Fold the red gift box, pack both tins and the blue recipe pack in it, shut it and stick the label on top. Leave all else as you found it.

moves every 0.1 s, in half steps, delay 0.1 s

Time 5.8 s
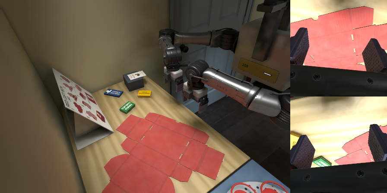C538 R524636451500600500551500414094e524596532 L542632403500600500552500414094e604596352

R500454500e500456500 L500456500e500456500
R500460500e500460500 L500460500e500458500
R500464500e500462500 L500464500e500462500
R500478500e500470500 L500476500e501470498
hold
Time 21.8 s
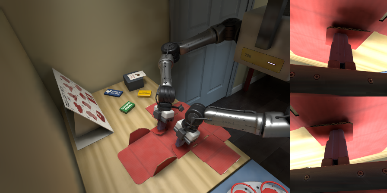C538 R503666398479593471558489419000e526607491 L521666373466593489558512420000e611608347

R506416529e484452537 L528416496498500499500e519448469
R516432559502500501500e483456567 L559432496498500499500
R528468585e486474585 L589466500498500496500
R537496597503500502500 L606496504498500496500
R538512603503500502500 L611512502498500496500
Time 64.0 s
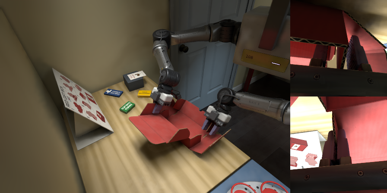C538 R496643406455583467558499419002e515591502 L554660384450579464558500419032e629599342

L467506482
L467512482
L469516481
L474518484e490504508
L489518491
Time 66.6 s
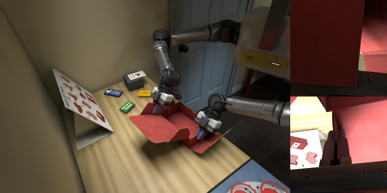C538 R497643407449578463558500418002e515592504 L543661377450579465558500418002e626599344

R512502507492498514500
hold
hold
hold
R503504502500500500540
R507498504500500500540
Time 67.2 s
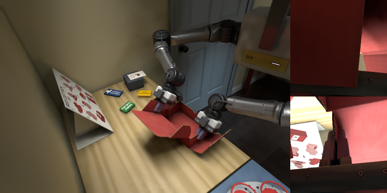C538 R498642408444572460558499418002e515594506 L544661378450580465557500418002e626599344

R528470519500500500540
R547442538500500496540
R541444560503496483540
R517466571508494467500
R495488577510492457500e512476580 Le498510503
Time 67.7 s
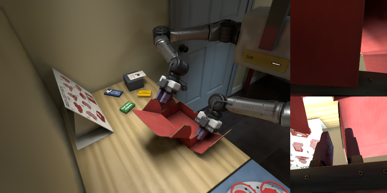C538 R505631419453579460559494419033e516588518 L544661377450580465558500418002e626599344

R482502576510490450500
R475510576509490447500
R476508574508492449500
R476508574508492449500
R479512574508490449500
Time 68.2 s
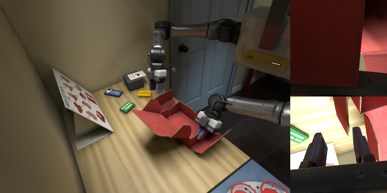C538 R499632438497594465558473423046e520587534 L544661377450580465558500418002e626599344

R485534563500490451500
R492560551489492456500
R500586535481496465500
R509596515477498477500e508540514
R523586489481500486500e503534499
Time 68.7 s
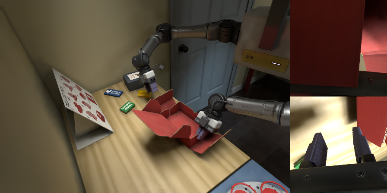C538 R497651449532583455548444432046e522596540 L544661378450580465558500418002e626599344

R534562467486500492500e496526484
R541530452491500495500
R541502448
R538480448498500499500
R538472448499500497500
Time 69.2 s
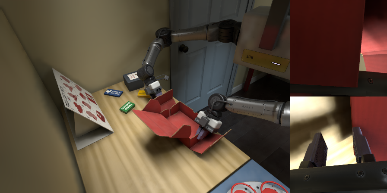C538 R506655438535579450546439436046e520599534 L544661378451580465558500419002e626599344

R540480450498500496500
R540488450497500498500
R535496458497500498500e492498474
R529502464e492496474
R526512469507500504500
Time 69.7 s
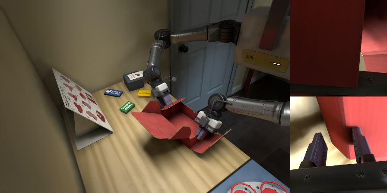C538 R515652425537577448545437437045e518599527 L544661377450580465558500419002e626599344

R526518469518500513500
R523524474531500522500
R516530486542500528500
R508532495544500532500
R507540500546500533500
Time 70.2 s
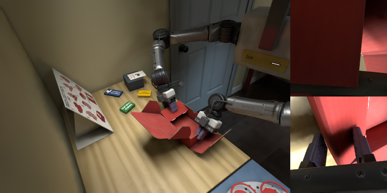C538 R518656420520594472555465424046e515594512 L544661378450579465558500419002e627599344

R502540504547500534500e497476421
R499536506547500534500e501476418
R494532513547500534500e503478418
R491530518544500532500
R493524515527500521500
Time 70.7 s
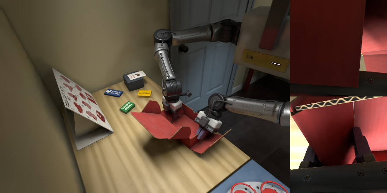C538 R518664421491599512557515420046e516589492 L544661378451579465558500419002e626599344

R499522509
R504522509
R508526510
R510532511
R512536512
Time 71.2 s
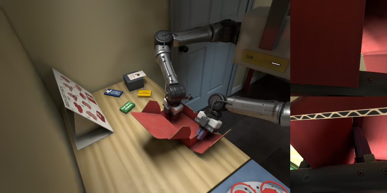C538 R517666422488598517557521420046e516589489 L544661378450579465558500419002e627599344

hold
R510530511
R506512506
R501492503
R501490503
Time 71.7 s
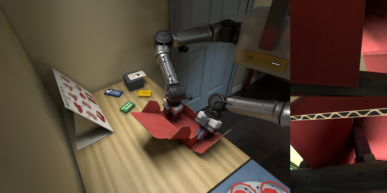C538 R517666422488598517557521420046e516589489 L544661378450579465558500419002e626599344

R500492504
hold
hold
R495500509500500500470
R492500514
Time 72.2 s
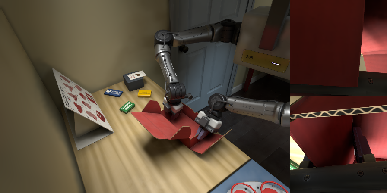C538 R517665422487598517557521420046e516589490 L544661377450579465558501419002e627599344

R491500515
R492500514
R493500512
hold
R496508510
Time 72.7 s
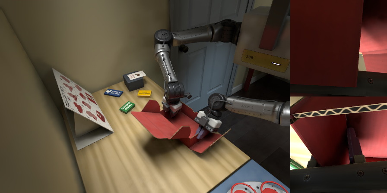C538 R516664424488598516556519420022e516589492 L544661378450579465558501419002e626599344

R499514506502498501500
R503522507500500500500
R506526506498500499500
R509532508501500498494
R511538509
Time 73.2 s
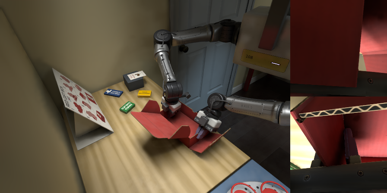C538 R516666424490599513557516419020e516590494 L543661378451579465558500419002e626599344

R513540510
R513542510
hold
R513540510 L506514494
R511532509e500504496 L506506494
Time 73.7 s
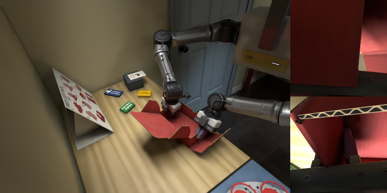C538 R516666424490598514557517419020e516590493 L543661378451579465558500419002e626599344

R509524505e500500496 L506500494501500503500
Re500506496 L506498494
hold
hold
hold
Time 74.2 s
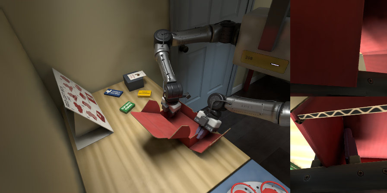C538 R516666424489598514557518420020e516589493 L543661378451579465558500419002e626599344

R504508505503498502500
R500496504509498505500
R498494503509498505500 L506498494
hold
R495504504502500501500
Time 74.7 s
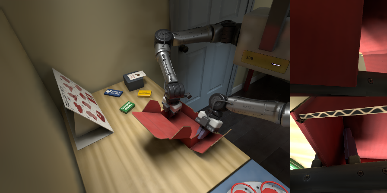C538 R516665424487597518557522421019e516588491 L544661378450579465558501419002e627600344

R501512503497500498500
R503518502494500494500
R505522503494500494500
R506528506
R508536510
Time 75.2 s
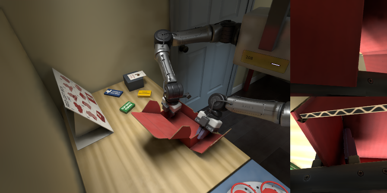C538 R516666424490598514557517420018e516589493 L544661378451580465558500419002e627599344

R510540511
R513544513
R513548513
R515548514500498500500
R515548514
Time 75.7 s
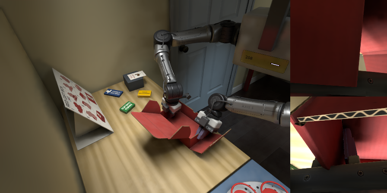C538 R516667424490599514557517419018e516590493 L544661378450579465558500418002e627599344

hold
hold
R515546514
R510532511502498501500
R505518508
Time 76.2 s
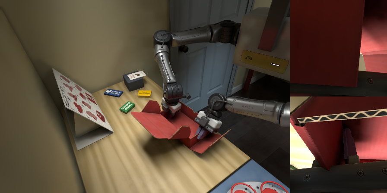C538 R516667424490599514557517419018e516590493 L544661378450579465558500418002e627599344

R505516508
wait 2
R502512508502500501505
R500506507503500502500
R498500508e498492499
R493496507e502490501 L503498499502500501500
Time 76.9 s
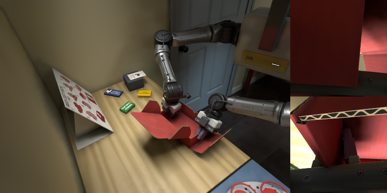C538 R516666424490598515557518420022e516589493 L544661378450579465558500419002e626599344

R494498506
hold
hold
R496502502
hold
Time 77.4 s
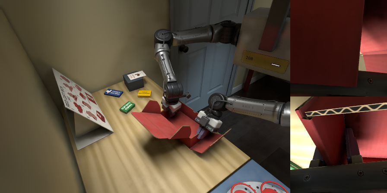C538 R516666425489598515557519420023e516589493 L544661378450579465558500419002e626599344

R498502503
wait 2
L502498497
hold
R497508505502500501500
R498514508
R498520511502500501500
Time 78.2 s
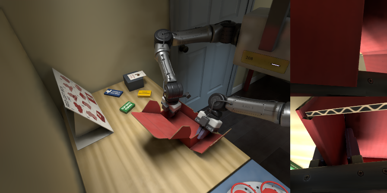C538 R516666425489598515557519420024e516589493 L544661378450579465558500419002e626600344

R500524512503500502500
R502530515
R504536516
R507540516502500501500
R508544517
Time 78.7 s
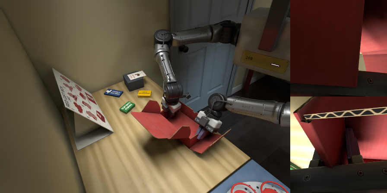C538 R516667425489598515557518420024e516590493 L544661378450579465558500418002e627600344

R510546518
R512544519
R512544519
R510542518
R508528514
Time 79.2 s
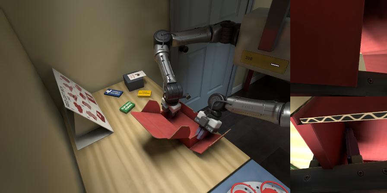C538 R516667425489598515557518420024e516590493 L544661378450579465557500418002e627600344

R504516509502500501500
R502514508
R502514508
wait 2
R503516507500498500500 L504500500500500500540
R505518508 L508494502500500500540
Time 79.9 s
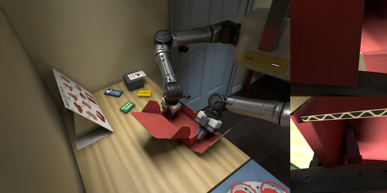C538 R516667425489598515557519420024e516590493 L544661378450580465558500418002e626599344

R505518508500500500500 L524464515504500498540
L540430527507500493538e514452485
L538416523515500479500e509438489
L527418509524500465500
L520426498532500459500
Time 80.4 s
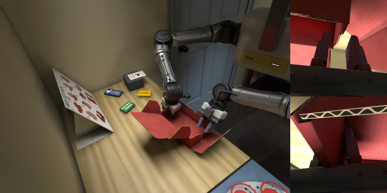C538 R516667425489598515557518420023e516590493 L550647381459587471558500418039e629588341

L520434486536500461500
L526454457541502471500
L536476430543504484500
L541496413542504497500
L541510410539504505500e586536454
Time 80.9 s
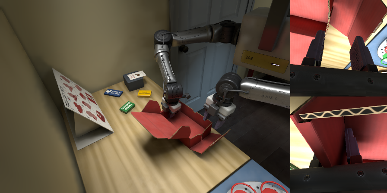C538 R516667425489598515557518420023e516590493 L557634370482598505557514419045e642589333

L540528415540504511500
L538544427541504513500
L530574458539502517500
L517592492534500521500
L500590523525500517500
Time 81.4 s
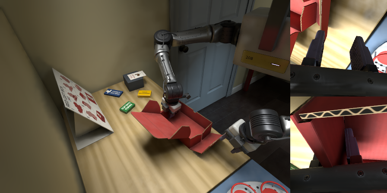C538 R516667425489598515557518420023e516590493 L565646353471587540551549429045e661606327

L482566541516500512500e493546512
L468532556510500506500
L465502558
L465482558502500501500
L467474555502500501500
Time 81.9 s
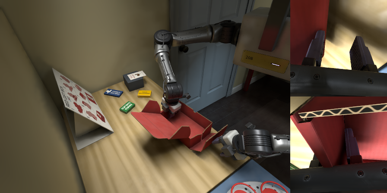C538 R516667425489598515557518420023e516590493 L558655365464579550546561436045e655613330

L466480556503500502500
L466488556503500502500
L471496548503500502500
L477502538e471498513
L479512534493500496500
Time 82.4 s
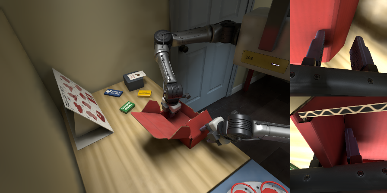C538 R516667425489598515557518420023e516590493 L549651377463577552545563437045e645613334

L479518534482500487500
L484524530470500477500
L493530519459500471500
L499532509456500468500
L501532505454500467500
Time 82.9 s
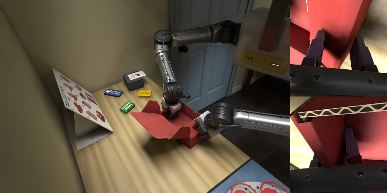C538 R516667425489598515557518420023e516590493 L545657383480594528555534423046e630604342

L502532501454500467500e431458552
L504530498454500467500e439466554
L511528490454500467500e442478556
L514528488458500470500e452490552
L512524491474500482500e470500533
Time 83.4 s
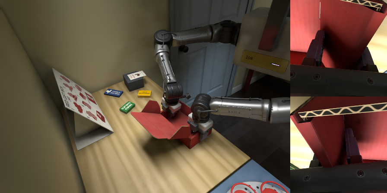C538 R516667425489598515557518420023e516590493 L546664382509599488557485419046e614597356

L511524497e490504513
L512522500e496508502
L510522504e500512500
L512524503
L514526504
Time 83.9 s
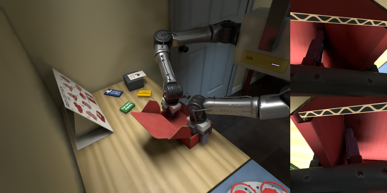C538 R516667425489598515557518420023e516590493 L547667381511598483557480420046e613598357

L514528504
L514524504
L508504502
L503486499
L501482498500500500500
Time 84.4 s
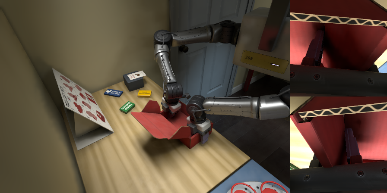C538 R516667425489598515557518420023e516590493 L547667381512598483556479420046e613598357

hold
hold
hold
L507500497500498500477
L511500490
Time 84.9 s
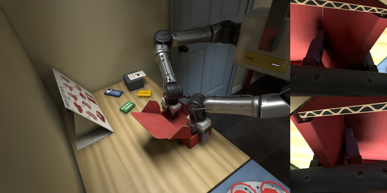C538 R516667425489598515557518420023e516590493 L547665381512598483557479420046e613597357

L512502488500500500500
L514502485
L516506482
L513510487498500499500
R502518508 L511514490
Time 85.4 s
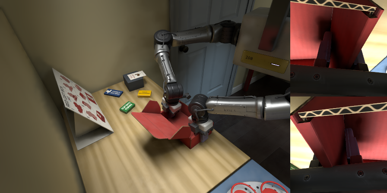C538 R516667425489598515557518420023e516590493 L548665379510598485557482420024e615597354

L513522489
L515528491
L518530490494500494500
L522532490
L524538491
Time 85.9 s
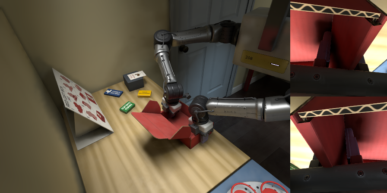C538 R516667425489598515557519420023e516590493 L548666379510598485557482420025e616598354

L526544492497498498500
L526548495
L529548494
R502516508 L526544495
R500506504 L516522496497500498500
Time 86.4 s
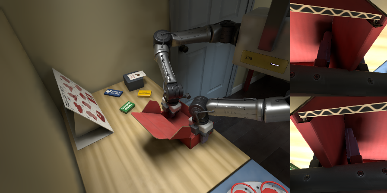C538 R516667424489598515557519420023e516590493 L548667379510598485557482420024e616599354

R499496502 L507502497498500499500e499492502
R499494502498500499500 L502498497
L500498496
hold
R496498502 L500500496500500500500
